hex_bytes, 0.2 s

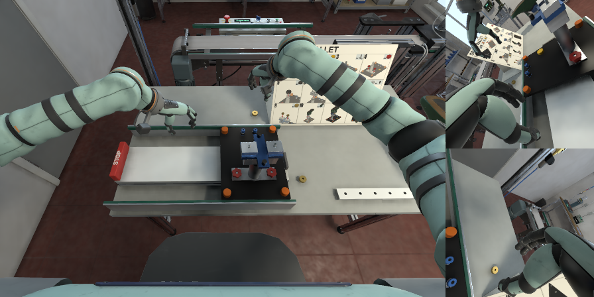R 115 426 480, 11 99 7, -53 0 85, 51, tips 13 7 105, 20 71 105, 6 71 105. L -120 463 368, 0 100 0, -87 0 -50, 46, tips 13 -10 105, 20 -68 106, 5 -69 105. Base. Head 0 54. Camera 654, 0 84 54, 100 0 0

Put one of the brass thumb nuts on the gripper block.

6BB99496A85A8D3B025D680080080080080F8008008008008008008008008008006D1800800800800800800800800800800800800800800
